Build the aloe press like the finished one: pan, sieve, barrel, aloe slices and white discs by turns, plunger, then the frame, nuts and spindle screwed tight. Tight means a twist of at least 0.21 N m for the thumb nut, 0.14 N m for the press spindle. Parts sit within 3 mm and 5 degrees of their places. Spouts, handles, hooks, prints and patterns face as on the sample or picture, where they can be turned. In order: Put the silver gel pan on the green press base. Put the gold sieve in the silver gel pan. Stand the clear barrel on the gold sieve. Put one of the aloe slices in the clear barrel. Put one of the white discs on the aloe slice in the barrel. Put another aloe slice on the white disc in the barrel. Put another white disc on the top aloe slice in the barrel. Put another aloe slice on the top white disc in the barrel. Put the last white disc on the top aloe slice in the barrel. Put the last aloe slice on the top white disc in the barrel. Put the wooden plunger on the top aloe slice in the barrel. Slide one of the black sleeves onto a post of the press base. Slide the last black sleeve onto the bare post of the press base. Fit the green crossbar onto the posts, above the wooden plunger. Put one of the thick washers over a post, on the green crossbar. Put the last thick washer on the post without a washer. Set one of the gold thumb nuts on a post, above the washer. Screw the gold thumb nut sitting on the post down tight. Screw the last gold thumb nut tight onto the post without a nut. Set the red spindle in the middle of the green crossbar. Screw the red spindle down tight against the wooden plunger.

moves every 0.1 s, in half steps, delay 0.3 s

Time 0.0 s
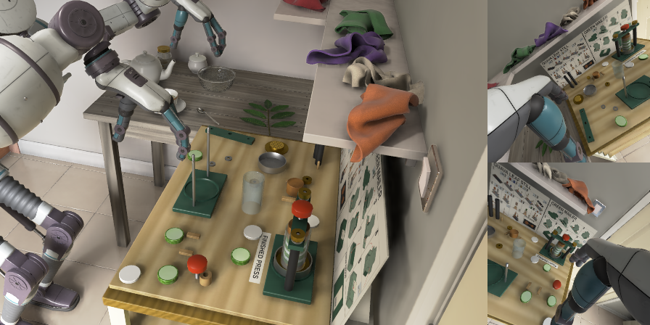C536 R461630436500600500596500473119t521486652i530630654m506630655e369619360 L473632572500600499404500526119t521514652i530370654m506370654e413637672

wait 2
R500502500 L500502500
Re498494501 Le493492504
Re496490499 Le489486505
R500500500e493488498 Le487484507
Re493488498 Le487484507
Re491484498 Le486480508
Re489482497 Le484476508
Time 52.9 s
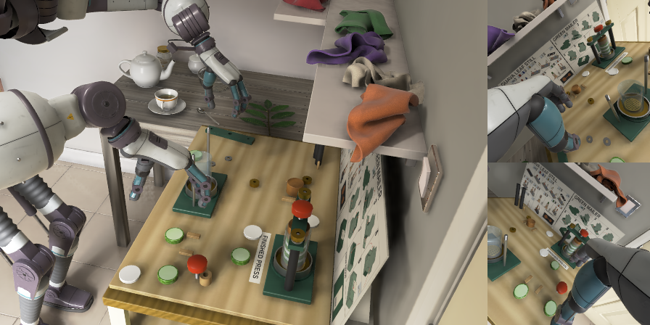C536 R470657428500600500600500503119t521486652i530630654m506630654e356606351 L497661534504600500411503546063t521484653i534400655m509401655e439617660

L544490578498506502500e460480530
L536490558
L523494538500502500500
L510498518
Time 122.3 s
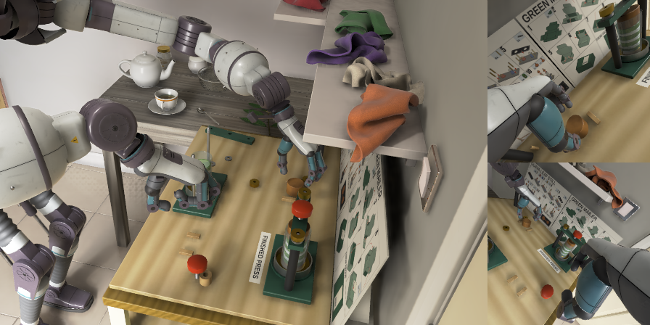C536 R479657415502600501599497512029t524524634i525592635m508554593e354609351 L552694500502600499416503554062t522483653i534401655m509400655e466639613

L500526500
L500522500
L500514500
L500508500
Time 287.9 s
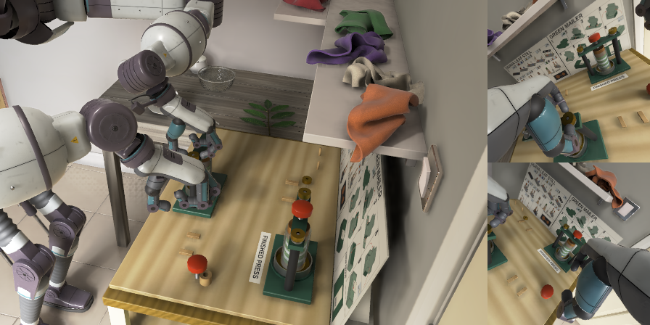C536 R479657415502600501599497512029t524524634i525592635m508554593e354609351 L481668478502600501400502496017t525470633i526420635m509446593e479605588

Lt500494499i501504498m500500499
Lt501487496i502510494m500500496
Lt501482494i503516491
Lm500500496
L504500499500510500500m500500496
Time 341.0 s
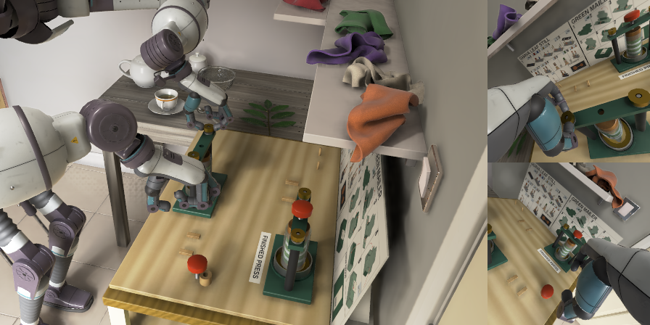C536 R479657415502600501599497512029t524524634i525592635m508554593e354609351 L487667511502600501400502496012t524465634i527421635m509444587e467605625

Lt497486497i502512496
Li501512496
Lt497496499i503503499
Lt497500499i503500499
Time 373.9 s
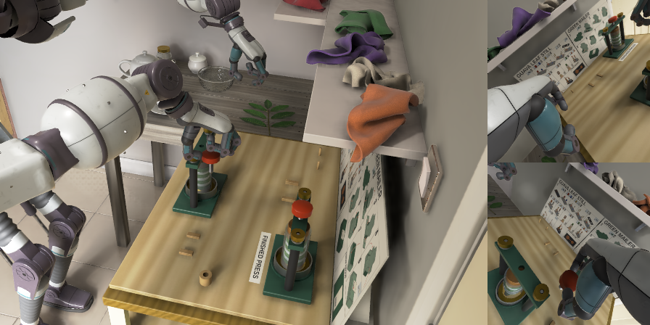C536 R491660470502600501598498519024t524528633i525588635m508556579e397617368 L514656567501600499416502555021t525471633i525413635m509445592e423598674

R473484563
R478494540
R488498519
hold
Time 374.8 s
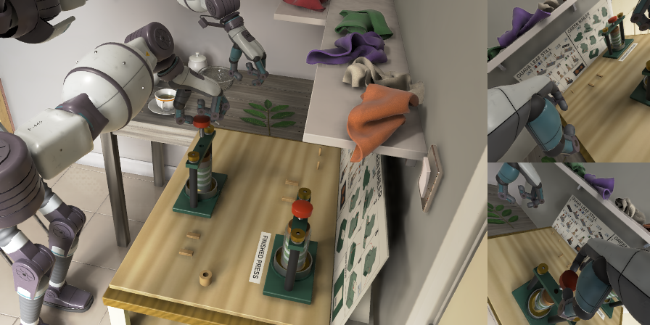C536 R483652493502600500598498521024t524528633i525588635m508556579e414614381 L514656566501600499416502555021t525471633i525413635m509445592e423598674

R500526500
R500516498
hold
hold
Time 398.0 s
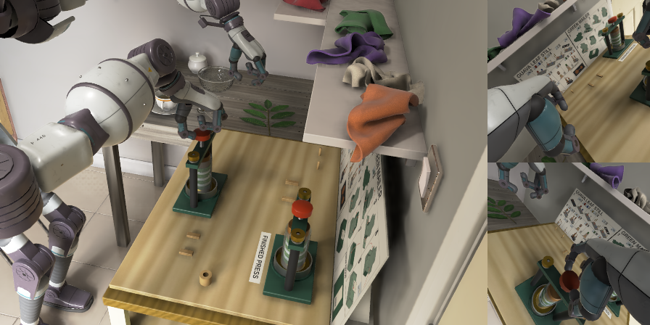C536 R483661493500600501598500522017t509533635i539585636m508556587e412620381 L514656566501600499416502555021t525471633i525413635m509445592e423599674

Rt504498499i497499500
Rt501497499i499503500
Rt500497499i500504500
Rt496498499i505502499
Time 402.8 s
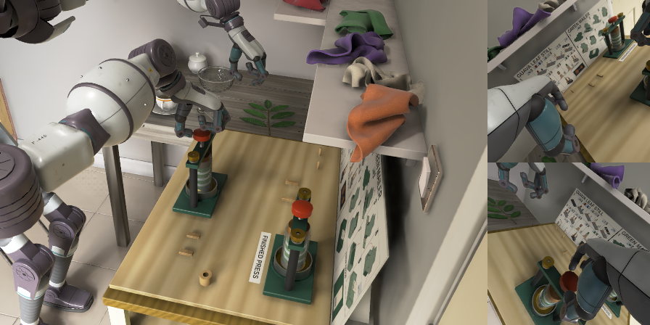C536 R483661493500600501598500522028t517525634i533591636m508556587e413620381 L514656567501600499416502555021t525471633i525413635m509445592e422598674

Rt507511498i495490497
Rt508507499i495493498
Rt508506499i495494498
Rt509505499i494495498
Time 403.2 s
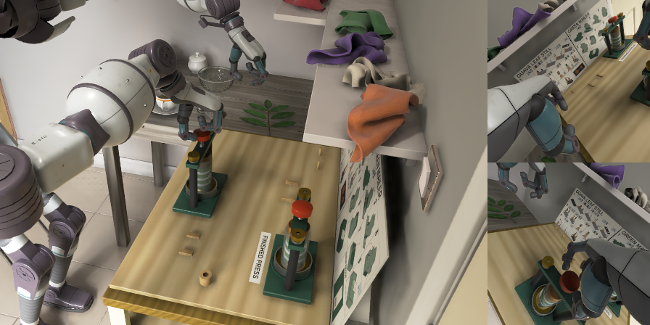C536 R483662493500600501598500521014t503534634i545581635m508556587e412620381 L514656567501600499416502555021t525471633i525413635m509445592e422599674

Rt510505498i492495497
Rt512504498i491496497
Rt513504497i490495497
Rt514504497i491493497
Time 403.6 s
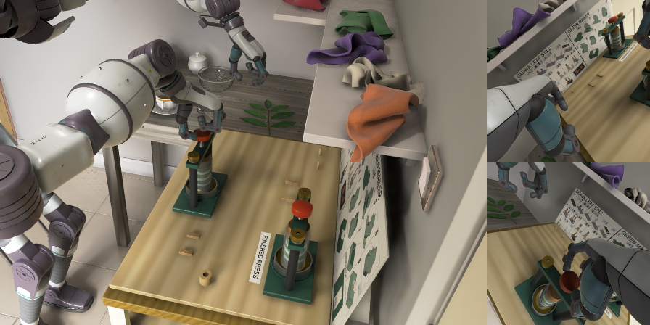C536 R483661493500600501598500521014t506534634i543581636m508556587e412620381 L514656566501600499416502555021t525471633i525413635m509445592e422598674

Rt513505496i492492496
Rt510506496i494490496
Rt504498498i496499499
Rt502497499i499502500
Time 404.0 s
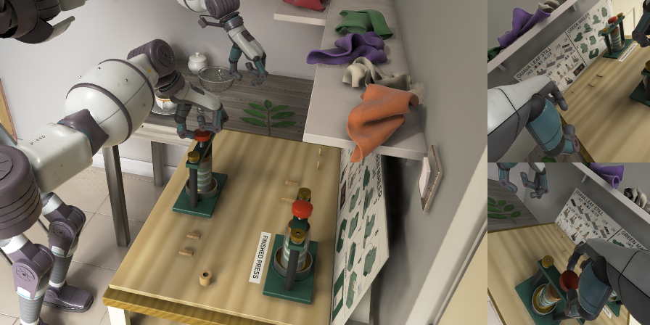C536 R483661493500600501598500522020t514532635i534588636m508556587e412620380 L514656566501600499416502555021t525471633i525413635m509445592e422599674

Rt500497499i500504500
Rt497498499i504503499
Rt489500500i511500500
Rt482503500i517495500
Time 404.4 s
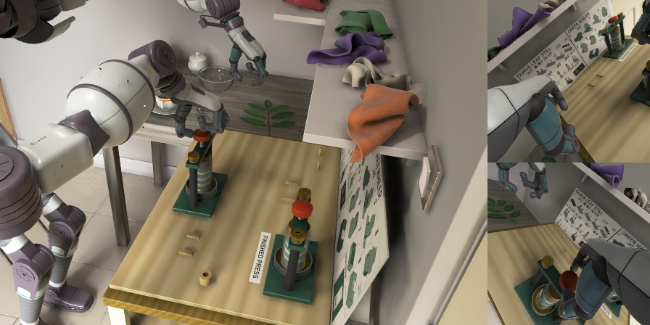C536 R483662493500600501598500522026t524527634i525590636m508556587e412620380 L514656566501600499416502555021t525471633i525413635m509445592e423599674

Rt482506500i516492500
Rt489507500i508492500
Rt499509499i501492499
Rt505510499i496490498
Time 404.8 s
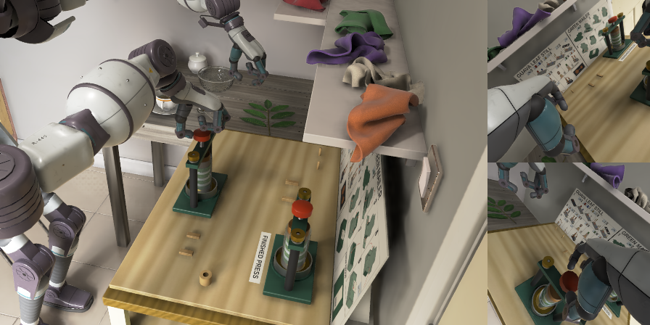C536 R483662493500600501598500522027t512526634i537591636m508556587e413620381 L514656567501600499416502555021t525471633i525413635m509445592e422599674

Rt507510498i495491497
Rt507506499i495494498
Rt508505499i494495498
Rt510504498i493495497
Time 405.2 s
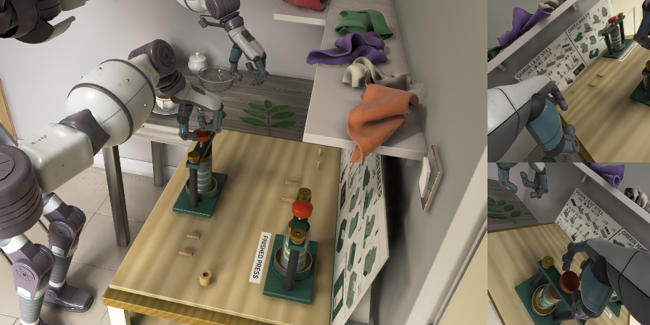C536 R483662493500600501598500521013t503535634i544580635m508556587e412620381 L514656567501600499416502555021t525471633i525413635m509445592e422599674

Rt511504498i492496497
Rt513504498i491496497
Rt513504497i490494497
Rt512504496i491492496
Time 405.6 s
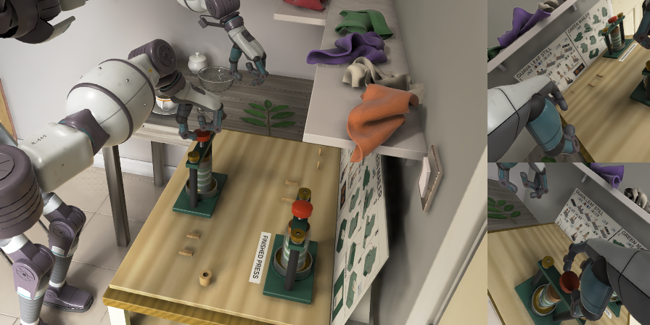C536 R483661493500600501598500522015t506534634i541582636m508556587e412620381 L514656567501600499416502555021t525471633i525413635m509445592e422598674

Rt511505496i493491496
Rt508506496
Rt503497498i498501499
Rt501496499i500504500
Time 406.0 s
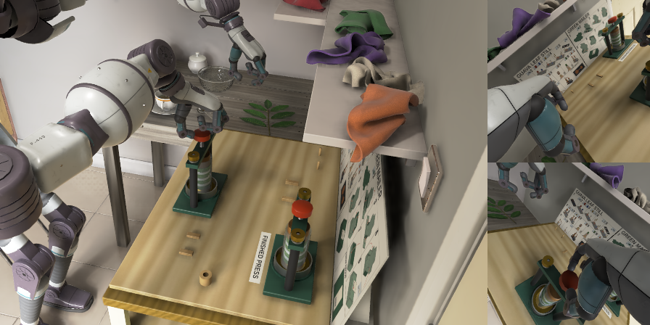C536 R483661492500600501598500522021t518531635i530589636m508556587e412620380 L514656566501600499416502555021t525471633i525413635m509445592e423599674

Rt499497499i502504500
Rt492499500i508501500
Rt484502500i515497500
Rt481506500i518493500
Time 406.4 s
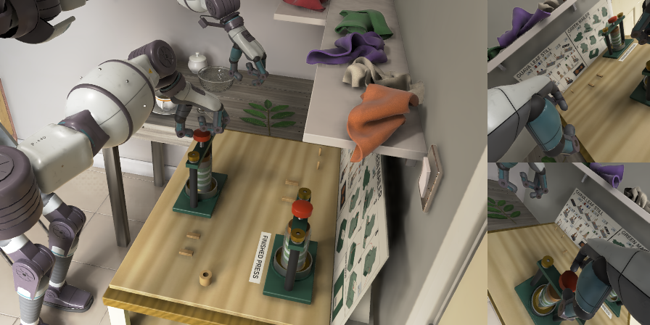C536 R483662493500600501598500522027t524526633i525590635m508556587e412620381 L514656566501600499416502555021t525471633i525413635m509445592e423599674

Rt486507500i512492500
Rt495508500i504492499
Rt503509499i497491498
Rt506510499i494490498
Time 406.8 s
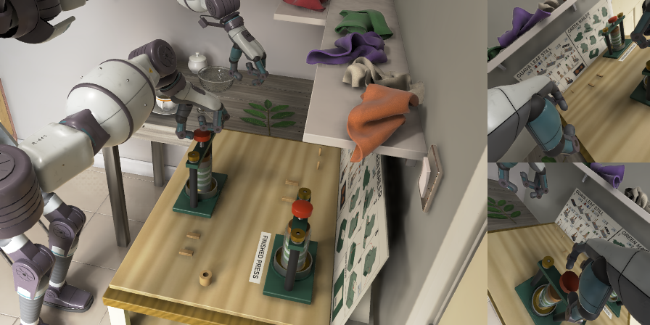C536 R483662493500600501598500522025t508528633i541589636m508556587e413620381 L514656567501600499416502555021t525471633i525413635m509445592e422599674

Rt508507499i495493498
Rt508506499i495494498
Rt509505498i493495497
Rt510504498i492496497
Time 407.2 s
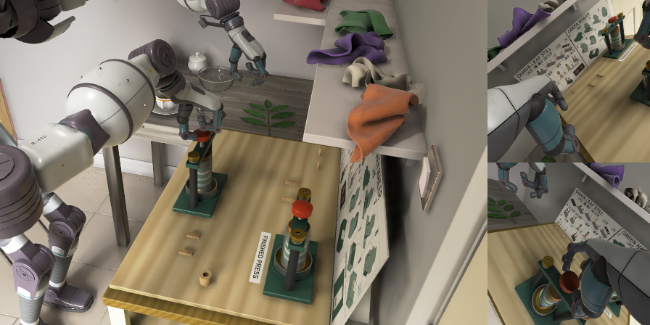C536 R483661493500600501598500521013t504535634i544580635m508556587e412620381 L514656567501600499416502555021t525471633i525413635m509445592e422599674

Rt512504498i491496497
Rt513504497i491495497
R502504502t513504496i491493496
Rt511505496i492492496
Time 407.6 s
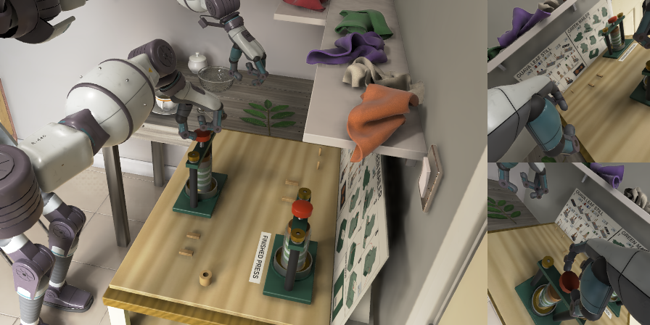C536 R483661493500600501598500522016t508534635i540584636m508556587e412620381 L514656566501600499416502555021t525471633i525413635m509445592e423599674

Rt509506496
Rt504497499i497500500
Rt502496499i499503500
Rt500496499i500504500
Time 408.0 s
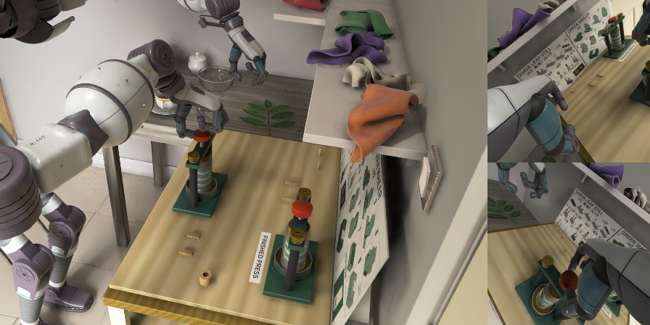C536 R483661492500600501598500521022t520530635i528589636m508556587e412620380 L514656566501600499416502555021t525471633i525413635m509445592e423599674

Rt496498500i505502500
Rt487501500i512499500
Rt481504500i517495500
Rt483507500i515493500
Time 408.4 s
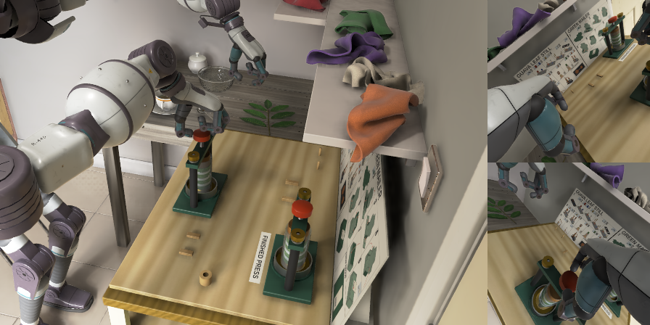C536 R483662493500600501598500522028t524526634i525591635m508556587e412620381 L514656567501600499416502555021t525471633i525413635m509445592e422599674

Rt491507499i507492499
Rt500509499i500491498
Rt506510499i495490498
Rt508508499i495492498
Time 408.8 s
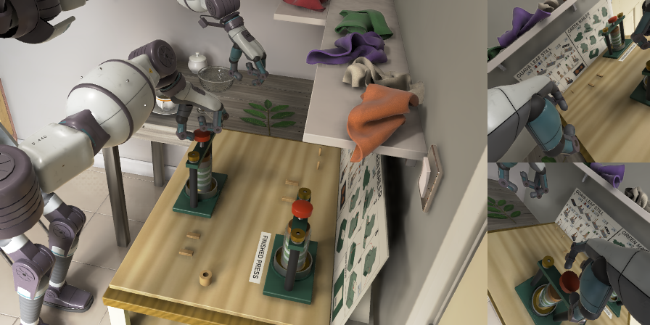C536 R483662493500600501598500522025t508528634i541589636m508556587e413620381 L514656567501600499416502555021t525471633i525413635m509445592e422599674

Ri495494498
Rt508505499i494495498
Rt510504498i493496497
Rt512504498i492496497
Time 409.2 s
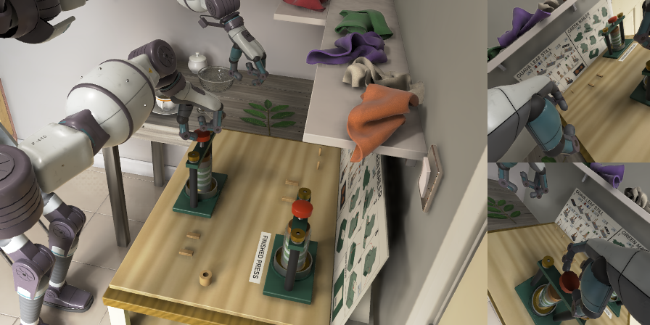C536 R483661493500600501598500521012t504535634i544580635m508556587e412620381 L514656566501600499416502555021t525471633i525413635m509445592e422598674

Rt513504497i491495497
Rt513504497i491494497
Rt512504496i491492496
Rt510505496i493491496
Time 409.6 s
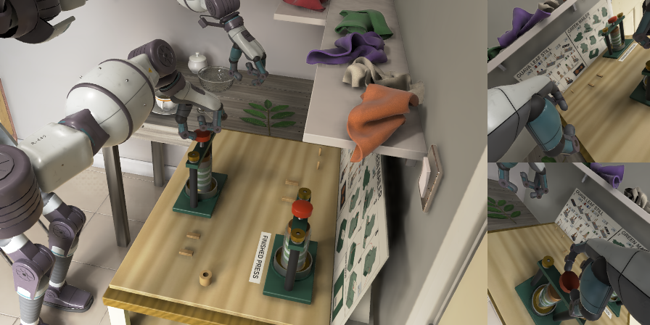C536 R483661493500600501598500522016t508534634i540584636m508556587e412620381 L514656567501600499416502555021t525471633i525413635m509445592e423599674

Rt505497498i495499499
Rt502497499i498501500
Rt501496499i500504500
Rt498497500i503503500
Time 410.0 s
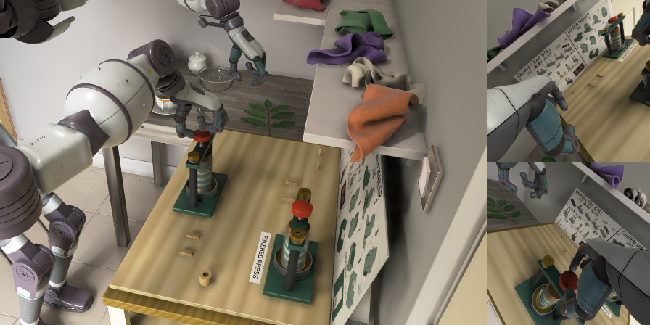C536 R483661492500600501598500521022t522530635i527589636m508556587e412620380 L514656566501600499416502555021t525471633i525413635m509445592e423599674

Rt491499500i510501500
Rt483503500i516496500
Rt481506500i517492500
Rt487507500i510492500
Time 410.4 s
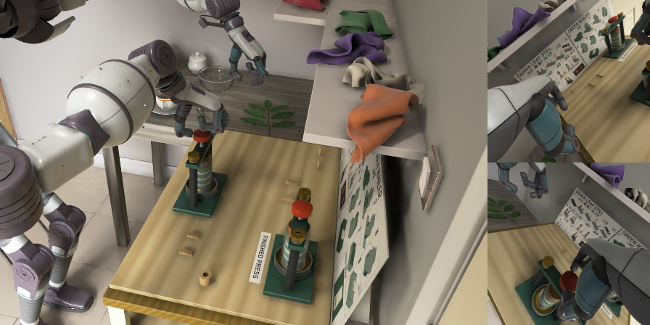C536 R483662493500600501598500522029t523525634i526592635m508556587e412620381 L514656567501600499416502555021t525471633i525413635m509445592e422599674

Rt497508499i502492499
Rt505510499i497491498
Rt507511498i495491497
Rt507507499
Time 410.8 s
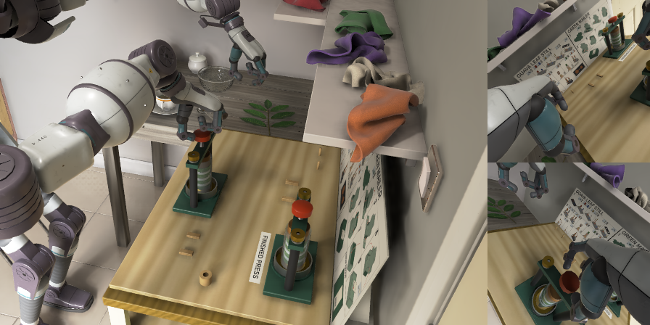C536 R483662493500600501598500522020t503530634i545585636m508556587e413620381 L514656567501600499416502555021t525471633i525413635m509445592e423599674

Rt508505499i494495498
Rt509504499i493496498
Rt511504498i492496497
Rt512504498i491496497
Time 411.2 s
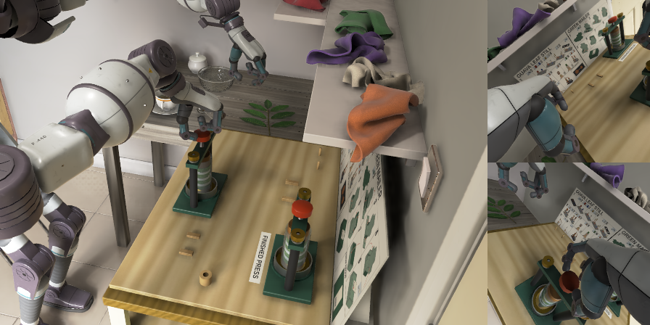C536 R483662493500600501598500521012t504536634i544580635m508556587e412620381 L514656566501600499416502555021t525471633i525413635m509445592e422599674

Rt513504497i491495497
R502504502t513504496i491493496
Rt511505496i492491496
Rt509506496
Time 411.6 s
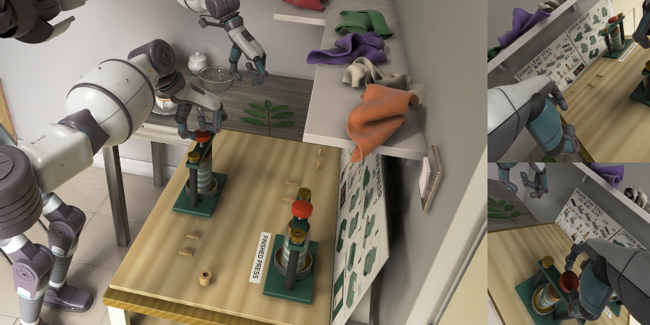C536 R483661493500600501598500522018t511533635i537586636m508556587e412620381 L514656566501600499416502555021t525471633i525413635m509445592e423599674

Rt503497499i497500500
Rt501496499i500504500
Rt499496500i501504500
Rt494498500i507502500
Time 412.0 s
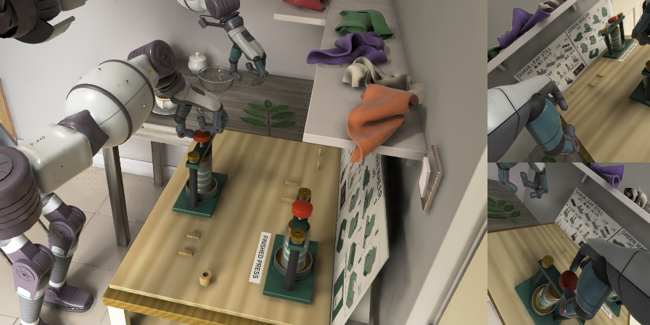C536 R483662492500600501598500521022t522530635i526588636m508556587e412620380 L514656566501600499416502555021t525471633i525413635m509445592e423599674

Rt486501500i514498500
Rt481505500i518494500
Rt484507500i514493500
Rt493508499i505492499
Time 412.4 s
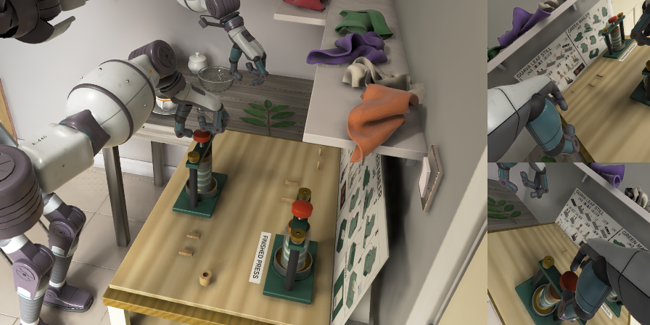C536 R483662493500600501598500522029t522525634i527592636m508556587e413620381 L514656567501600499416502555021t525471633i525413635m509445592e422599674

Rt502509499i498491498
Rt506510498i494490497
Rt508507499
Ri495494498
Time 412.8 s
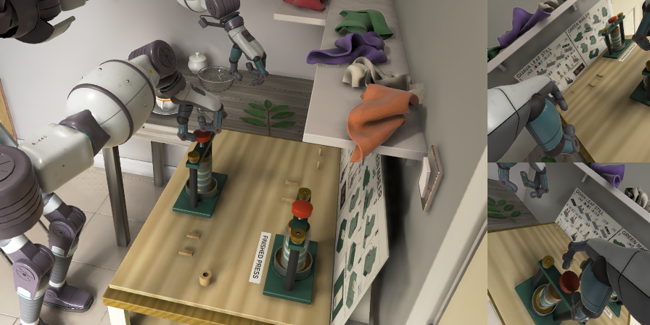C536 R483662493500600501598500522018t502532634i546584636m508556587e412620381 L514656566501600499416502555021t525471633i525413635m509445592e422599674

Rt509505499i494495498
Rt510504498i493496497
Rt512504498i492496497
Rt513504497i491495497
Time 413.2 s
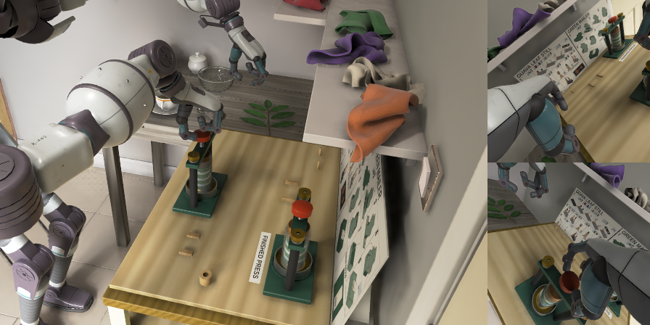C536 R483662493500600501598500521013t505535634i543581635m508556587e412620381 L514656566501600499416502555021t525471633i525413635m509445592e422598674

Rt512504497i490494497
Rt511504496i491492496
Rt510505496i494491496
Rt504497498i496499499
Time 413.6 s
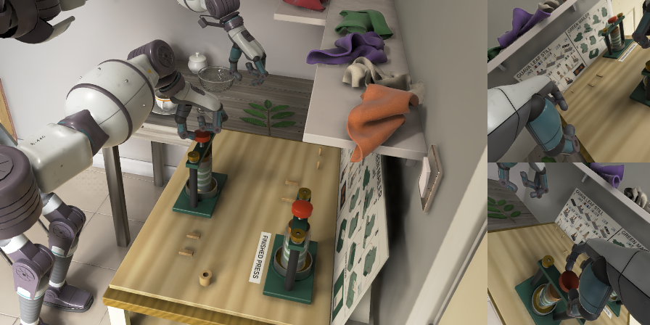C536 R483662492500600501598500521019t513533635i536587636m508556587e412620380 L514656566501600499416502555021t525471633i525413635m509445592e423599674

Rt502496499i499502500
Rt500496499i500504500
Rt497498500i504503500
R500502500t489500500i511500500
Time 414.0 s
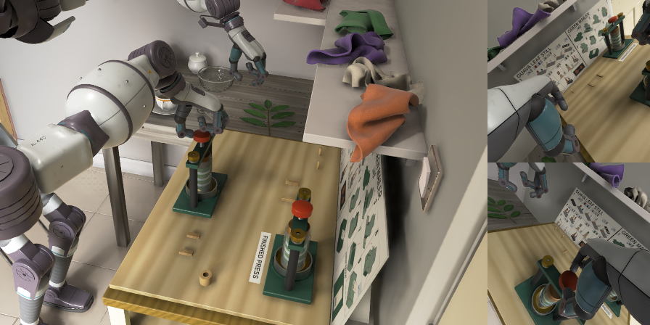C536 R483662492500600501598500521023t524528634i525588635m508556587e412620380 L514656566501600499416502555021t525471633i525413635m509445592e423599674

Rt482503500i517495500
Rt481506500i516493500
Rt489507500i509493500
Rt499509500i501492499
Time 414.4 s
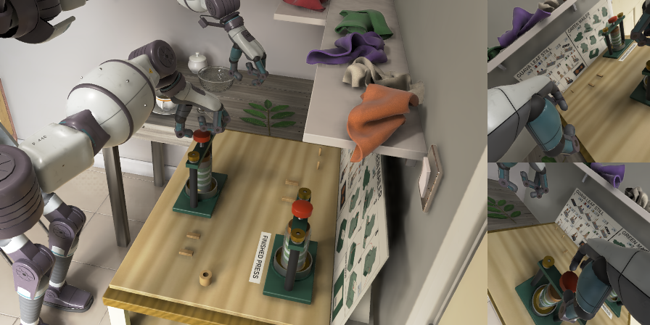C536 R483662493500600501598500522028t519525634i530592636m508556587e412620381 L514656567501600499416502555021t525471633i525413635m509445592e422599674

Rt506510499i496490498
Rt507510498i495490497
Rt507506499i495494498
Rt508505499i494495498
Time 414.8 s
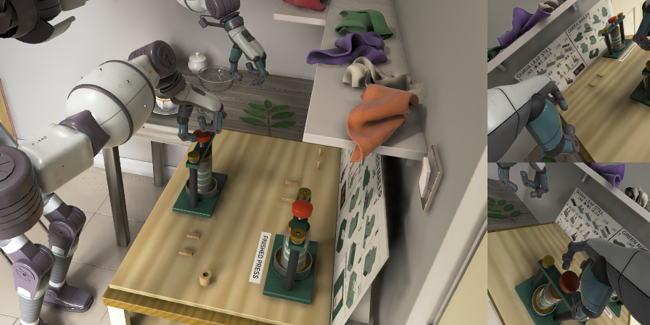C536 R483662493500600501598500522016t503533634i545583635m508556587e412620381 L514656567501600499416502555021t525471633i525413635m509445592e422599674

Rt510504498i493496497
Rt511504498i492496497
Rt513504497i491496497
Rt513504497i490494497
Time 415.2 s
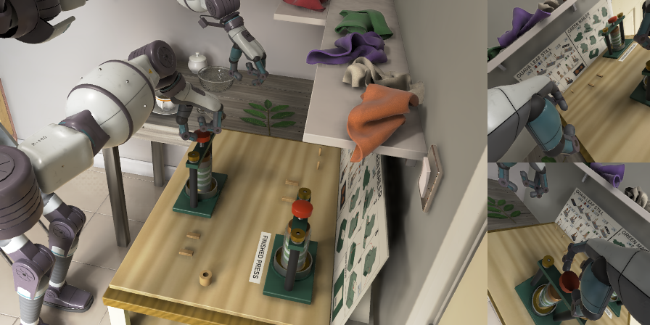C536 R483662493500600501598500521014t505534634i543581636m508556587e412620381 L514656566501600499416502555021t525471633i525413635m509445592e422598674

Rt513504496i491492496
Rt511505496i493491496
Rt508506496
Rt503497498i498500499
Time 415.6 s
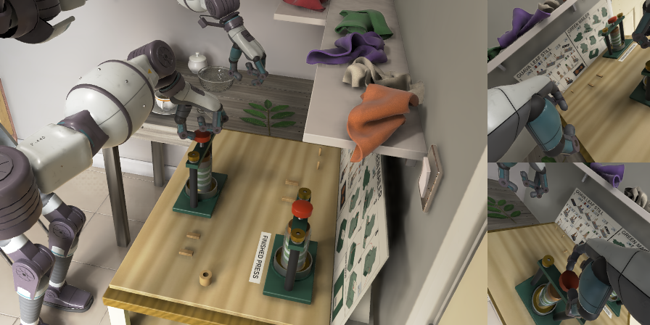C536 R483662492500600501598500522020t515532635i534588636m508556587e412620380 L514656566501600499416502555021t525471633i525413635m509445592e423599674

Rt500496499i499504500
Rt498497499i501504500
Rt492499500i508501500
Rt484502500i515497500
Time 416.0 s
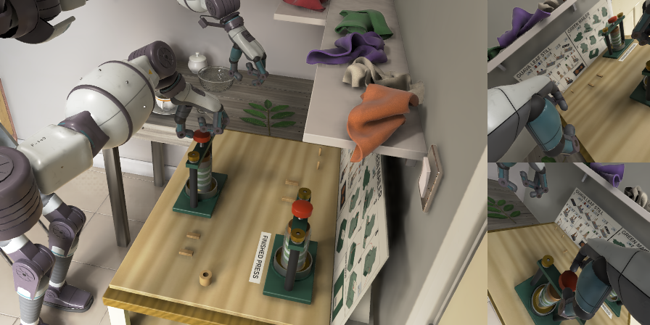C536 R483662492500600501598500521024t524528634i525589635m508556587e412620380 L514656566501600499416502555021t525471633i525413635m509445592e423599674

Rt481506500i518493500
Rt486507500i512492500
Rt495508499i504492499
Rt503509499i497491498
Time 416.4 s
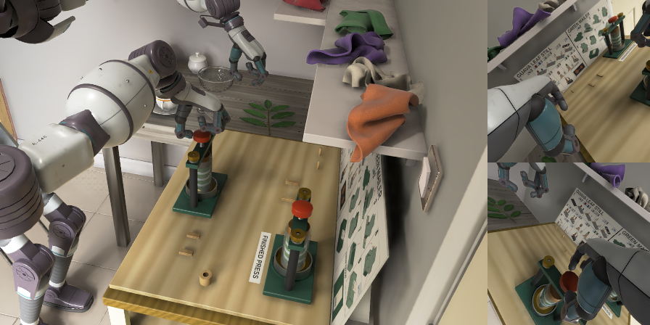C536 R483662493500600501598500522028t515526634i534591636m508556587e412620381 L514656567501600499416502555021t525471633i525413635m509445592e422599674

Rt507510499i495490498
Rt507507499i495493498
Rt508505499i495495498
Rt509504498i493495497
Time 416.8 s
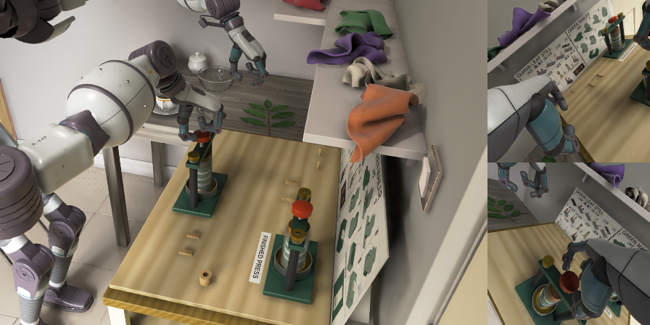C536 R483662493500600501598500521015t503534633i545582635m508556587e412620381 L514656567501600499416502555021t525471633i525413635m509445592e422599674

Rt511504498i493496497
Rt512503498i491496497
Rt513503497i491495496
Rt513504496i491493496
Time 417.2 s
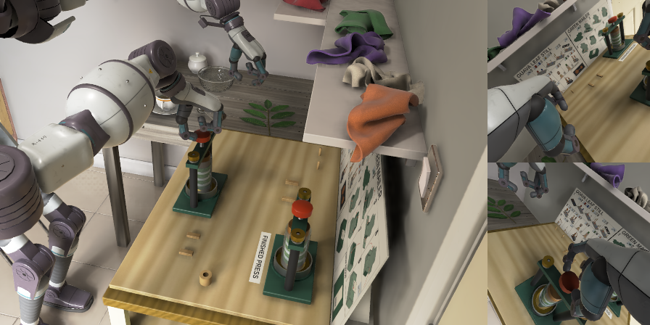C536 R483662493500600501598500522014t506535634i542582636m508556587e412620381 L514656567501600499416502555021t525471633i525413635m509445592e422598674

Rt511504496i492492496
Rt509505497i494491497
Rt503497499i496500499
Rt501496499i499503500
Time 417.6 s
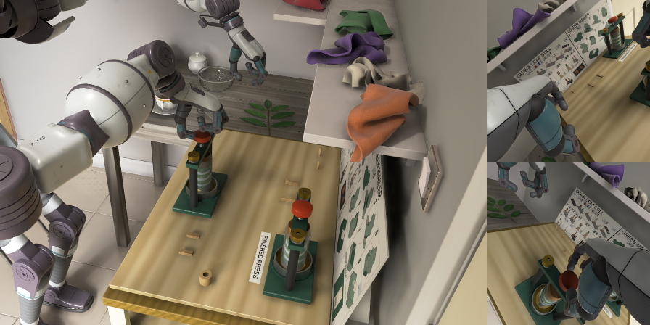C536 R483662492500600501598500521020t517532635i532588636m508556587e412620380 L514656566501600499416502555021t525471633i525413635m509445592e423599674

Rt500496499i500504500
R500502502t495497500i505503500
Rt488500500i513499500
Rt482504500i518494500
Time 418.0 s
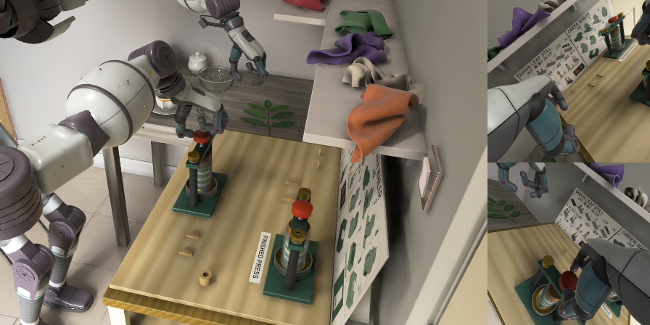C536 R483662493500600501598500522025t523527634i525590635m508556587e412620381 L514656567501600499416502555021t525471633i525413635m509445592e423599674

Rt483507500i515492500
Rt491508500i507492500
Rt500509499i499492498
Rt506510499i495490498
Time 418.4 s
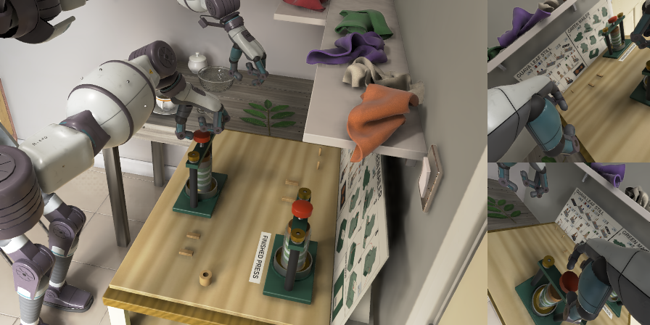C536 R483662493500600501598500522026t511526634i538590636m508556587e412620381 L514656567501600499416502555021t525471633i525413635m509445592e422599674

Rt508508499i495492498
hold
Rt508505498i494495497
Rt510504498i493496497
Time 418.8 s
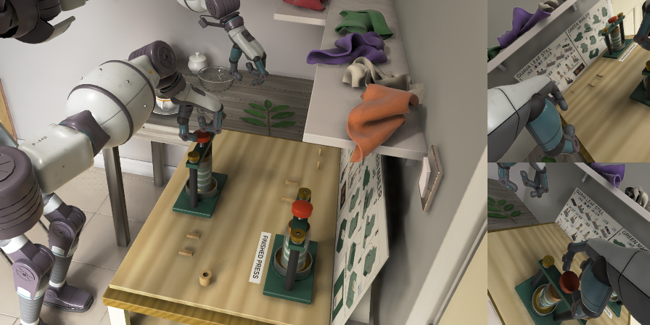C536 R483662493500600501598500521014t503534633i544581635m508556587e412620381 L514656567501600499416502555021t525471633i525413635m509445592e422599674

Rt511504498i491496497
Rt513503498i491496497
Rt513504497i490494497
Rt512504496i491492496
